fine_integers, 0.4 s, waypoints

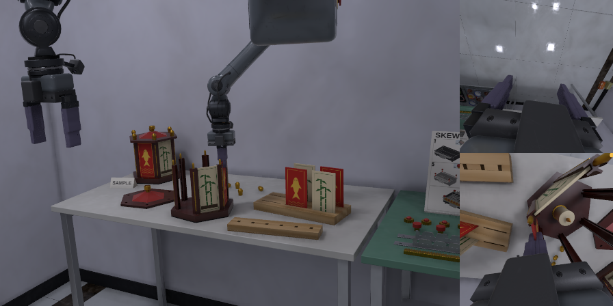R 329 -535 185, 0 1 -100, 100 5 0, 3. L 440 330 462, 0 0 -100, 94 -34 0, 94. Base. Camera -101 1151 628, 23 -95 -23, -97 -22 -5
32906,-53510,18514,-21592,-22769,-77,303,44004,32967,46202,-25737,-17997,0,9400,0,0,0

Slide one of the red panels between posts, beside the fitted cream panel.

32993,-53484,18526,-21590,-22775,-74,2603,43988,32955,46192,-25738,-18000,4,9400,0,-2,0
